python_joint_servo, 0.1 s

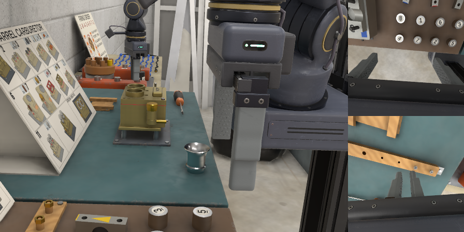R joints 11 34 -16 106 -17 34 -31, 419 -365 862, 0 0 -100, 35 -94 0, 14. L joints 39 14 -23 93 -5 57 -59, 260 587 989, 0 0 -100, 0 -100 0, 110. Torso joints 543. Base. Camera 331 936 1128, -4 -95 -30, -100 3 5
right.servo_j([0.195, 0.595, -0.281, 1.844, -0.298, 0.597, -0.537])
right.gripper.move(0.014)
left.servo_j([0.681, 0.248, -0.409, 1.616, -0.083, 0.992, -1.029])
left.gripper.move(0.110)
torso.move(0.543)
base.move(0.000, 0.000, 0.000)

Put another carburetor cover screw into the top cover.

right.servo_j([0.274, 0.629, -0.239, 1.798, -0.320, 0.595, -0.680])
